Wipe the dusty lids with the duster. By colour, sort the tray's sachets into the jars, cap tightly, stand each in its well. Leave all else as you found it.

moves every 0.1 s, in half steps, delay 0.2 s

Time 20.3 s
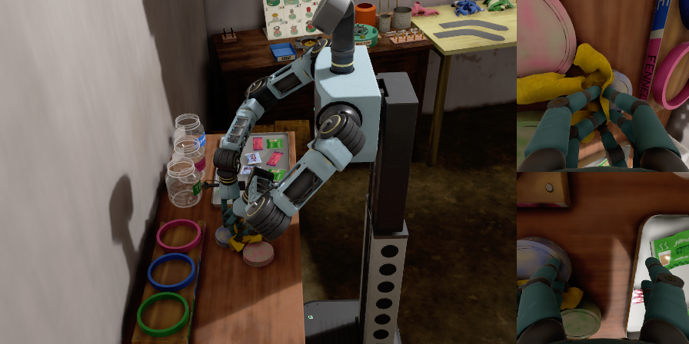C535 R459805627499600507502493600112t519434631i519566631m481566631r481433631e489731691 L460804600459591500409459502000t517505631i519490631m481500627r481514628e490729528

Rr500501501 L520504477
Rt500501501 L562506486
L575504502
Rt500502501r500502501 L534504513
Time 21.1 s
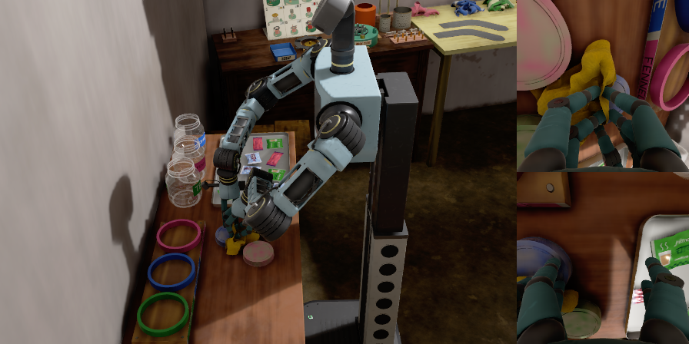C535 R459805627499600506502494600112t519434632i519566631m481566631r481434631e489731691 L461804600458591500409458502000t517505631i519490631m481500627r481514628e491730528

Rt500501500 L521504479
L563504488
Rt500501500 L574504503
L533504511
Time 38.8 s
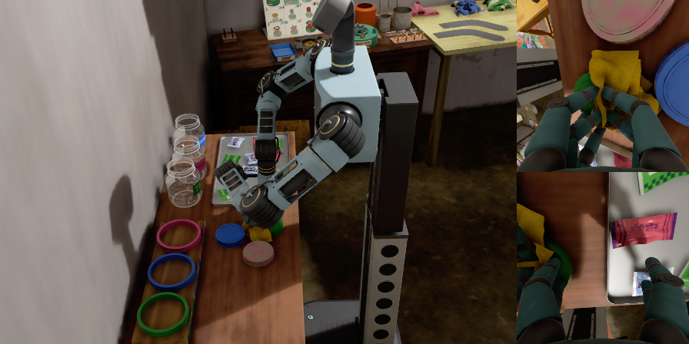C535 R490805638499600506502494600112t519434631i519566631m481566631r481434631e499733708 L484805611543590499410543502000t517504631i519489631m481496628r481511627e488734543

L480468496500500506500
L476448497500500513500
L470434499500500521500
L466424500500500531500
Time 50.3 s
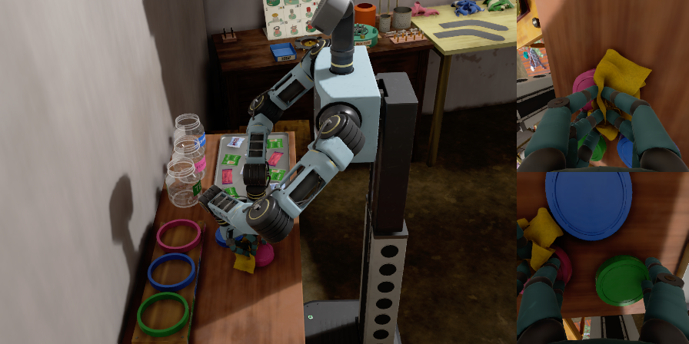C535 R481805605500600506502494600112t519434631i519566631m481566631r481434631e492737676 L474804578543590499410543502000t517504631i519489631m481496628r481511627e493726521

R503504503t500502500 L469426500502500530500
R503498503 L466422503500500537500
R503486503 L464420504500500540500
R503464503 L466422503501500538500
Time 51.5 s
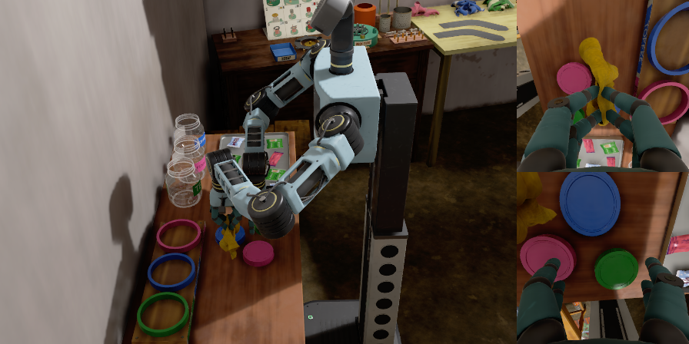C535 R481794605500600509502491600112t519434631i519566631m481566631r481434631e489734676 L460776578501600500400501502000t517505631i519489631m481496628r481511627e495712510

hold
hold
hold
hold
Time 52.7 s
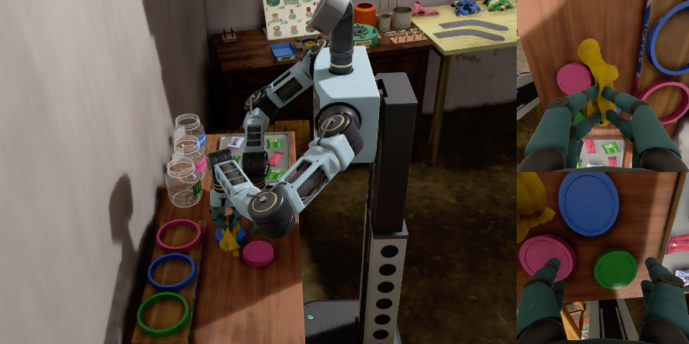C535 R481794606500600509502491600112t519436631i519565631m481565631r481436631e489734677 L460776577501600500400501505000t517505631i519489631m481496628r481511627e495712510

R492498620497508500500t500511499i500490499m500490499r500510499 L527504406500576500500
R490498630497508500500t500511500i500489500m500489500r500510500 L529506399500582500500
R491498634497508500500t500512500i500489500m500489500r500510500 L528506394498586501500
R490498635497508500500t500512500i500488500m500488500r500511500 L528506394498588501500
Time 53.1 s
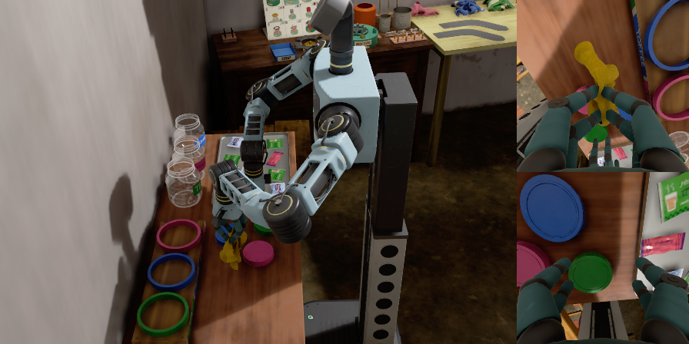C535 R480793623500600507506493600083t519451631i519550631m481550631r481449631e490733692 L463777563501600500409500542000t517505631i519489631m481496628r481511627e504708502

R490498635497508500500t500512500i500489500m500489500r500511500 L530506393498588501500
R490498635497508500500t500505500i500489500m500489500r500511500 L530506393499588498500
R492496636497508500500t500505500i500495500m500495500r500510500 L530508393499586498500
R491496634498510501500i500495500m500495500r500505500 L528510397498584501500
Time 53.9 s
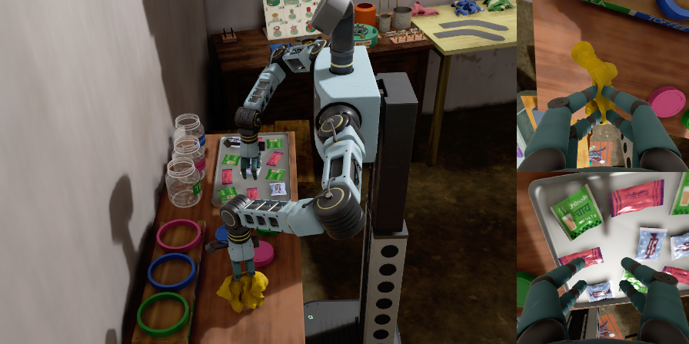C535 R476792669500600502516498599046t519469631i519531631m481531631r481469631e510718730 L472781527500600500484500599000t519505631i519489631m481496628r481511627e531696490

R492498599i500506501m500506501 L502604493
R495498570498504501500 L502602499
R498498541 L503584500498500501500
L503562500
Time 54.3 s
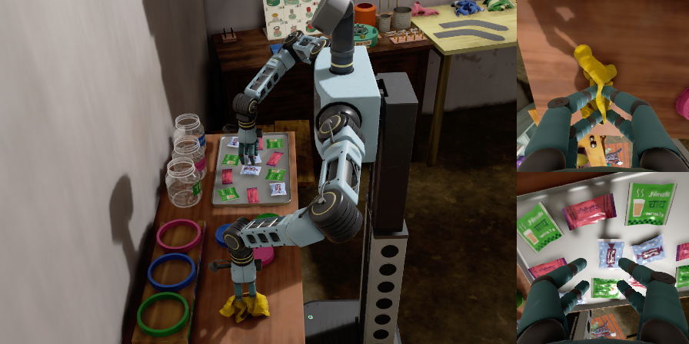C535 R473792690500600500520500598043t519470631i519529631m481529631r481471631e524709740 L473799523501600500497500600000t519505631i519489631m481496628r481511627e527701491

L504534502
hold
hold
hold
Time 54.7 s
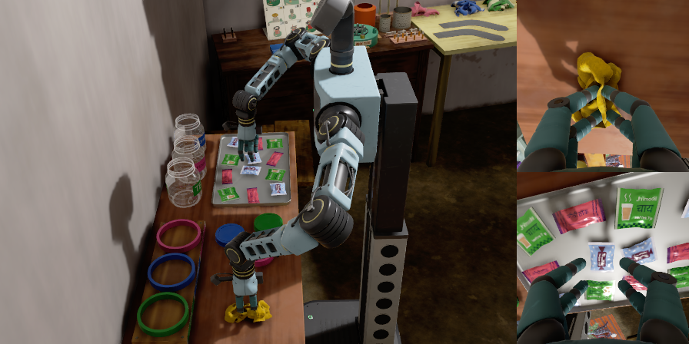C535 R473792692499600500521500598044t519470631i519530631m481530631r481470631e525708740 L473807523500600500497500600000t519505631i519489631m481496628r481511627e525704492

hold
hold
R502500499 L502500499
L500500497
R502500499
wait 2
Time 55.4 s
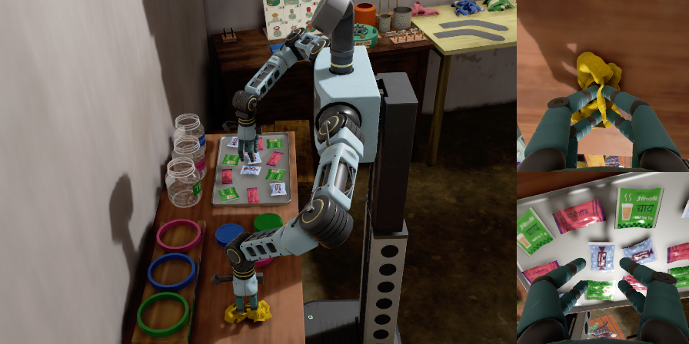C535 R473792692499600500521500598044t519470631i519530631m481530631r481470631e525708740 L473807523500600499496501600000t519505631i519489631m481496628r481511627e525705492

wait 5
R503530500 L503494500
R502560499 L503486500t500483489i500529482m500519487r500483491
R502576499500502500500 L501464502t500509499i500501497m500493500r500505501
R503572500 L501442502t500532500i500475500m500468503r500526504
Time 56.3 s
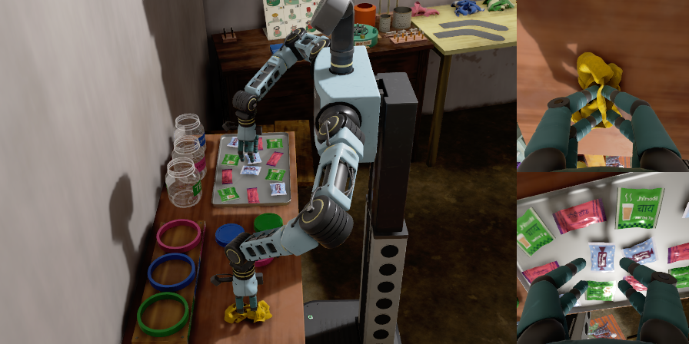C535 R473795692499600500521500598044t519470631i519530631m481530631r481470631e524710739 L473807523500600500496500600000t519505631i519489631m481496628r481511627e525704492

R504558502 L501418502t500532501i500467500m500462503r500531504
R503544500 L503404500t500529500m500467502r500527503
R503528500 L503410500t500513500i500484500m500483500r500514501
L503428500t500505500m500494500r500505500
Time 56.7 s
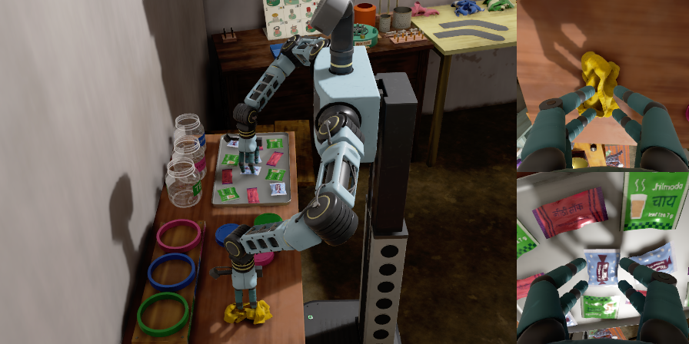C535 R473806691500600500522500598044t519470631i519530631m481530631r481470631e522714738 L473799523500600499497501600038t519529632i519475631m481475631r481528631e528701491

L503456500t500501500m500499500
hold
hold
hold
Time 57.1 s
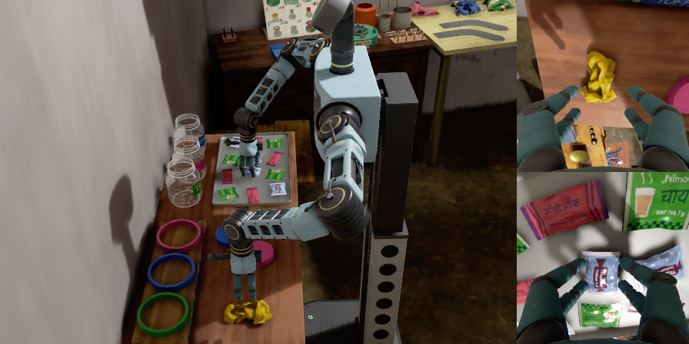C535 R473809691500600500522500598044t519470631i519530631m481530631r481470631e521715737 L473786523500600499497501600066t519541631i519459631m481459631r481541631e533696490

Rr500499501 L501498502
Rt500499501
hold
Rt500506500i500494500m500495500r500505500
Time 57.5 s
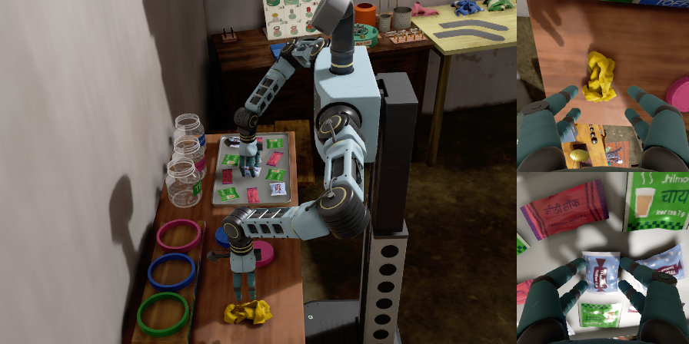C535 R473809691500600500522500598045t519470631i519530631m481530631r481470631e521715737 L473785523500600500497500600066t519541631i519459631m481459631r481541631e533695490

Rt500512500i500488500m500488500r500512500
Rt500513500r500512500
Rt500513500i500488500m500488500r500513500
Rt500506499i500487499m500487499r500514499
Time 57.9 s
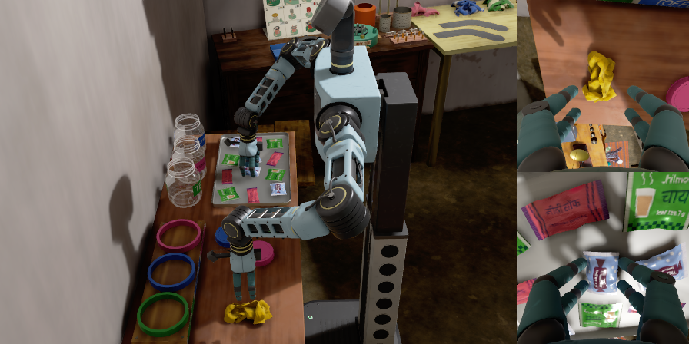C535 R473809691499600500522500598038t519473631i519527631m481528631r481472631e521715737 L473785523500600500497500600066t519541631i519459631m481459631r481541631e533696490

Rt500501499
Rt500506498i500494498m500493498r500508497
Rt500509498i500493497m500492497r500509497
R503500503t500509498r500508497
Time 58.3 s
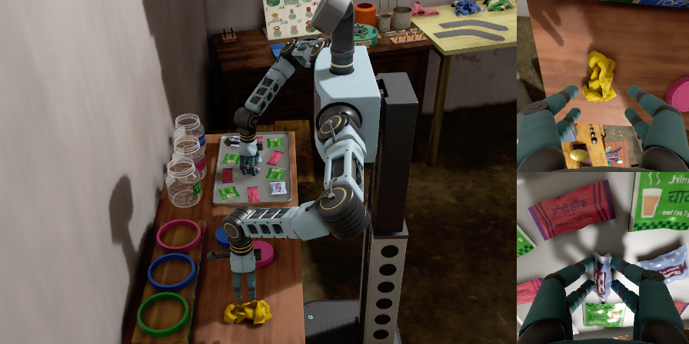C535 R473809691500600500522501598019t519481631i519516631m481517631r481482632e521715737 L473785523500600500497500600066t519541631i519459631m481459631r481541631e533696490

R501490502r500507497
R500478503t500505499i500494498r500507498
R491456508501500502500m500495498
R477440517502500506500
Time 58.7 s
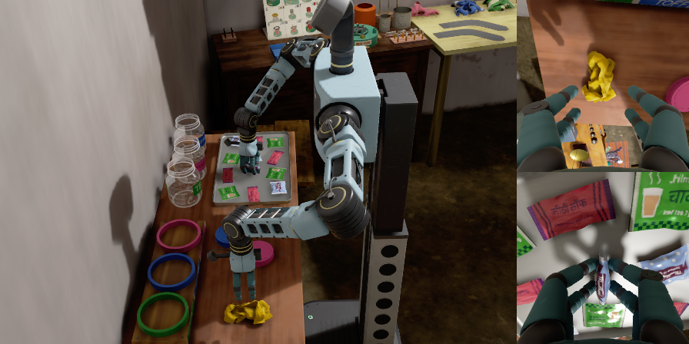C535 R473809691500600500522500598011t519487630i519514630m481514630r481485630e522715737 L473785523500600499497501600066t519541631i519459631m481459631r481541631e533696490

R455430533502500511500i500494498m500494498r500506498
R434426549503500516500t500504498
R419426559504500520500
R411426563504500520500t500504499
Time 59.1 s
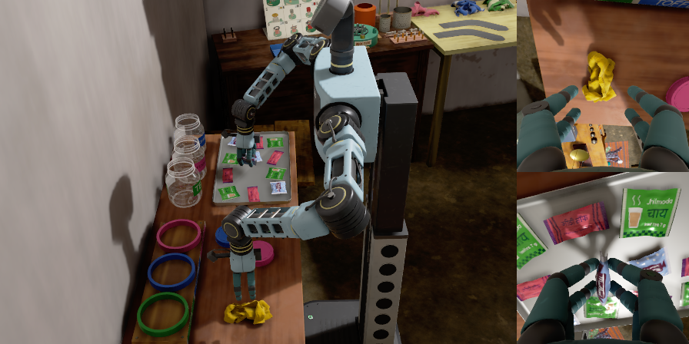C535 R470800694497600501522500598008t519488630i519513630m481513630r481487630e523711739 L473785523500600500497500600066t519541631i519459631m481459631r481541631e533695490

R411428565505500522500
R408426565505500522500
R408426565505500522500
R408426565505500522500
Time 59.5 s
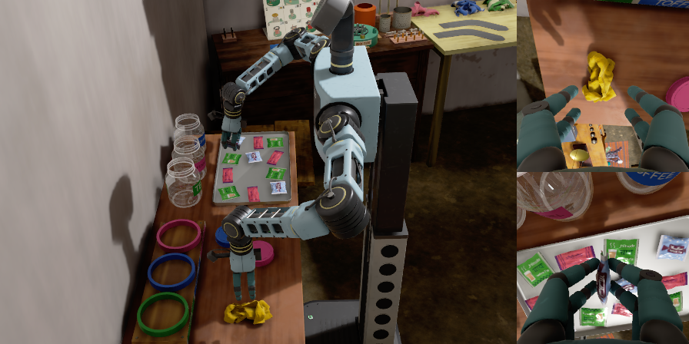C535 R454787704485599503522500598007t519489630i519512630m481513629r481487630e524707740 L473785523500600499497501600066t519541631i519459631m481459631r481541631e533695490

R408426565507500523500
R408428565507500523500
R407438567507500523500
R407448569505500522500e466496487
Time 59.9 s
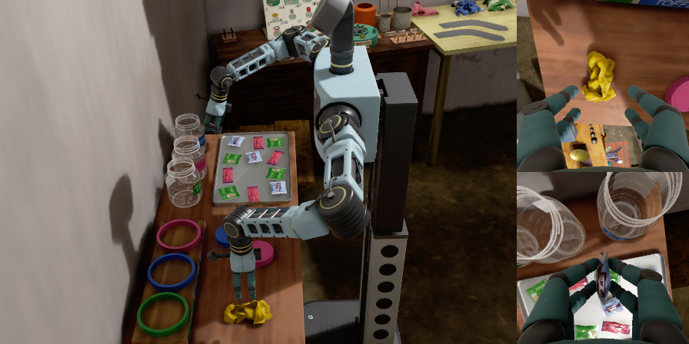C535 R438775716473596506521500598007t519489630i519512630m481513629r481487630e522705740 L473785523500600499497501600066t519541631i519459631m481459631r481541631e533695490

R410470564505500522500
R420492558506500519500
R443518541503500513500
R467534526502500509500
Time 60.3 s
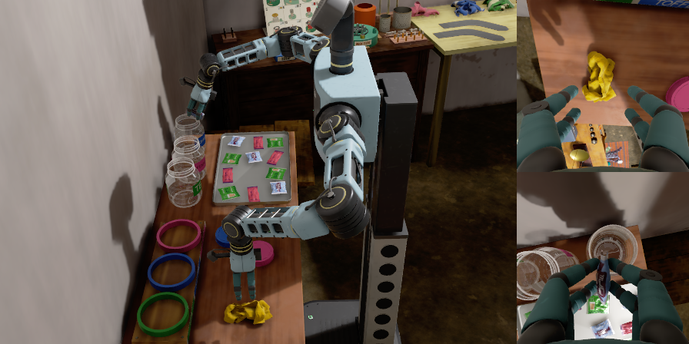C535 R421765727461592508521500598007t519489630i519512630m481513629r481487630e517704738 L473785523500600499497501600066t519541631i519459631m481459631r481541631e533695490

R486538512
R498532504
R503520500
hold
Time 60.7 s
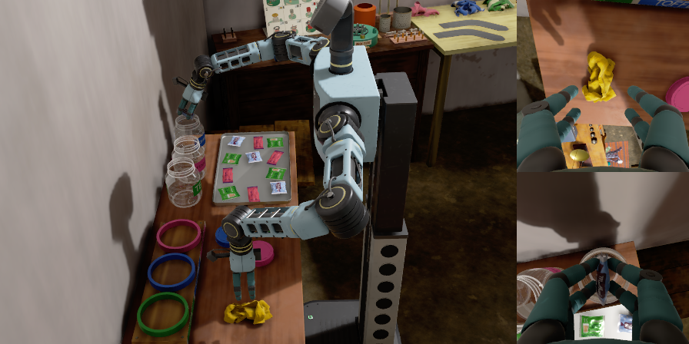C535 R413769733456589509521500598007t519489630i519512630m481513629r481487630e512707735 L473785523500600499497501600066t519541631i519459631m481459631r481541631e533695490

hold
hold
hold
Rt500502499i500496499m500497499r500504499
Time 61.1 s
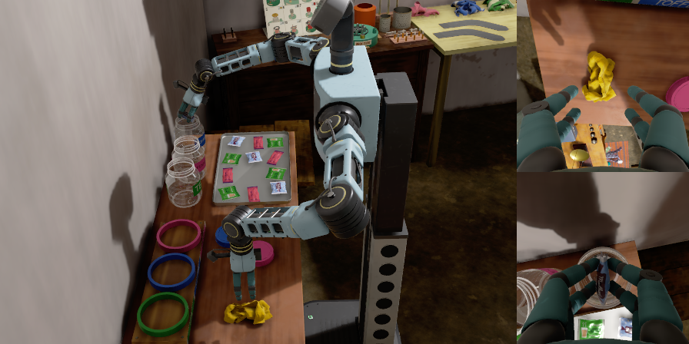C535 R413772733456589510521500598007t519489630i519512630m481513629r481487630e512708735 L473785523500600499497501600066t519541631i519459631m481459631r481541631e533695490

Rt500494500i500504500m500504500r500497500
Rt500486500i500512501m500512501r500488501
Rt500485500i500514501m500514501r500486501
Rt500488500i500512501m500512501r500488500
Rt500492500i500508500m500508500r500492500
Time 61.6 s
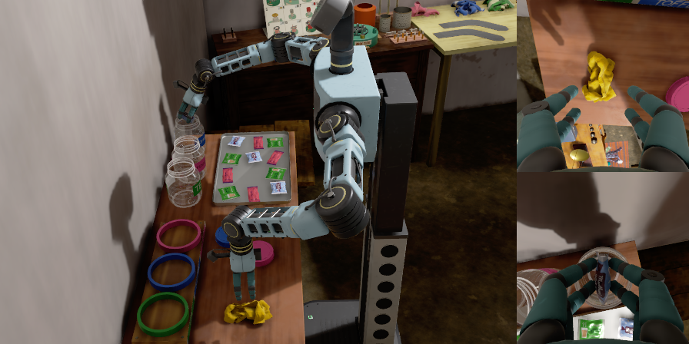C535 R413772733456589510521500598019t519482631i519517630m481518630r481482631e512708735 L473785523500600499497501600066t519541631i519459631m481459631r481541631e533695490

Rt500498500i500503500m500503500r500497500
Rm500499500r500501500
R503492500t500502500i500499500m500498500
R504480499
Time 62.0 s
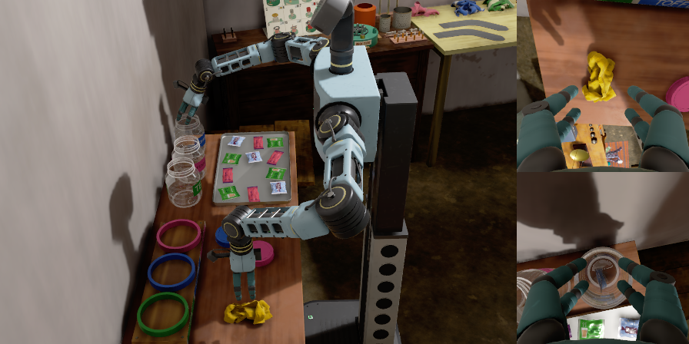C535 R413772733456589510521500598042t519470631i519529631m481529631r481471631e512708735 L473785523500600499497501600066t519541631i519459631m481459631r481541631e533695490

R513472497499506498500
R529468491496516495500
R553482481491528492500
R577506473488540489500
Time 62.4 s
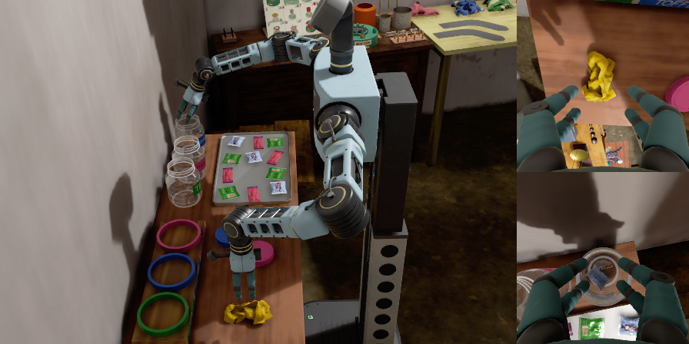C535 R414769733456589510523500597040t519472631i519528631m481528631r481472631e514706736 L473785523500600499497501600066t519541631i519459631m481459631r481541631e533695490

R596528465484548485500
R606540464483554483500
R609546462482556482500
R611548463482558482500
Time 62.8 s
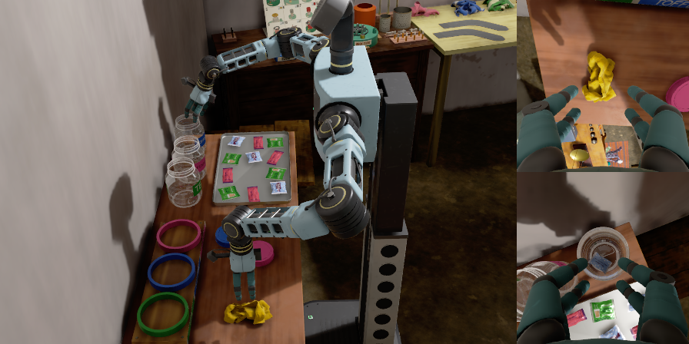C535 R424769729463592513542504591040t519472631i519528631m481528631r481472631e518705739 L473785523500600499497501600066t519541631i519459631m481459631r481541631e533695490

R612550462482558482500
R612550462480558480500
R612548462480558480500
R612548462480558480500
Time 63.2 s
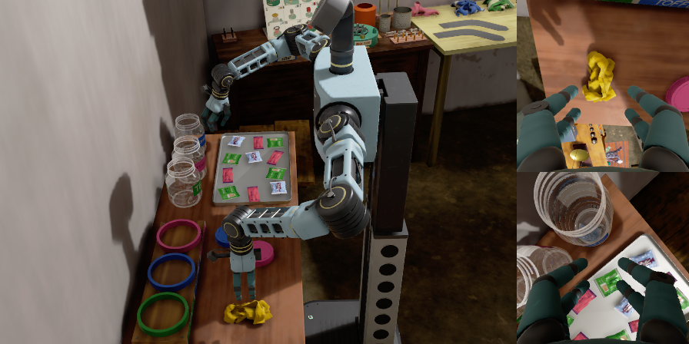C535 R443777723477596513570507571040t519472631i519528631m481528631r481472631e525704741 L473785523500600499496501600066t519541631i519459631m481459631r481541631e533695490

R609548464482558482500
R606546464482556482500
R592540469484548485500
R573530477488536486500
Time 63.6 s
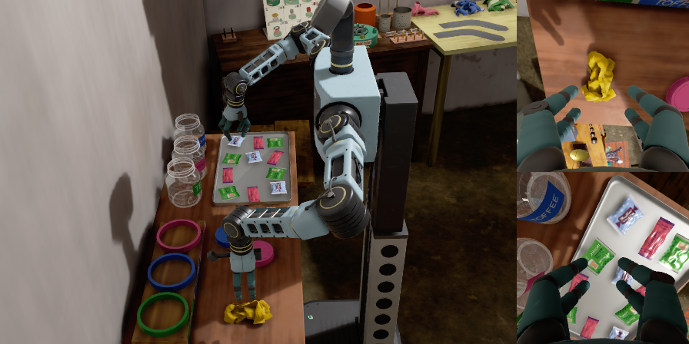C535 R462786716490599508590505543040t519472631i519528631m481528631r481472631e531702743 L473785523500600500496500600066t519541631i519459631m481459631r481541631e533695490

R546520487492522491500
R523510493
hold
hold
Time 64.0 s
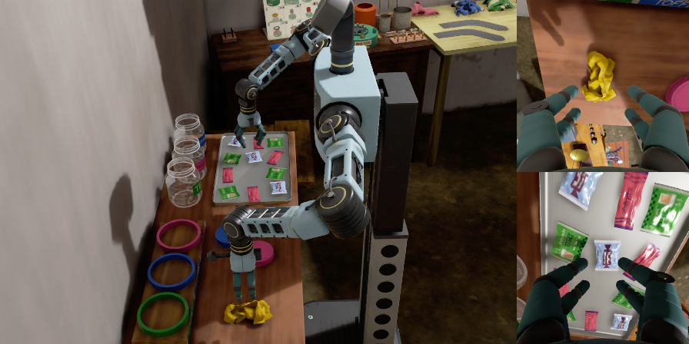C535 R475792712499600501598500520040t519472631i519528631m481528631r481472631e535701744 L473785523500600499497501600066t519541631i519459631m481459631r481541631e533695490

hold
hold
R504528505t500497500i500502500m500503500r500497500
R505556509500502500500
R505574512
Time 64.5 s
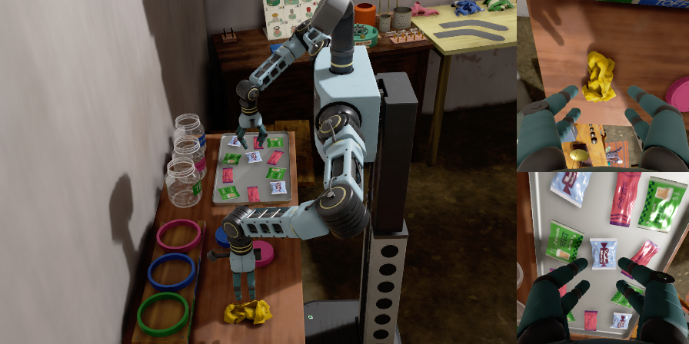C535 R476792712500600501598500519040t519472631i519528631m481528631r481472631e535701744 L473785523500600499497501600066t519541631i519459631m481459631r481541631e533695490

R505572512
R504560507i500501500
R504548502
R503528500
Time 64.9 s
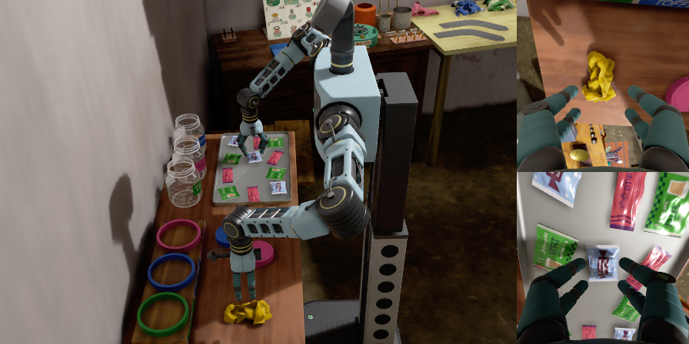C535 R476803713501600500598499518044t519470631i519530631m481530631r481470631e532705742 L473785523500600499497501600066t519541631i519459631m481459631r481541631e533695490

R503514500
hold
hold
hold
